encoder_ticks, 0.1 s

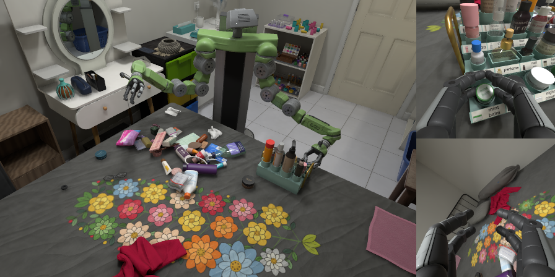R joints 50 13 79 42 -145 91 -107, 612 -499 462, 97 17 -17, -2 -65 -76, 40, tips 18 -28 147, 18 28 146, -18 28 147, -18 -28 147. L joints 58 24 38 21 100 -121 29, 516 497 47, 61 -61 -50, -70 -71 0, 0, tips 18 5 146, 18 -8 146, -18 -24 147, -18 23 147. Torso joints 359. Base. Camera 1780 2 1163, -78 -7 -62, -12 99 3
2620,2193,2945,2528,395,3088,833,40,18,-28,147,18,28,146,-18,28,147,-18,-28,147,2710,2318,2484,2292,3185,671,2383,0,18,5,146,18,-8,146,-18,-24,147,-18,23,147,359,0,0,2048

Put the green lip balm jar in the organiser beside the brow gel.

2620,2193,2945,2528,395,3088,833,41,18,-29,146,18,28,146,-18,28,147,-18,-28,147,2710,2318,2484,2292,3185,671,2383,0,18,8,146,18,-10,145,-18,-20,146,-18,20,146,359,0,0,2048
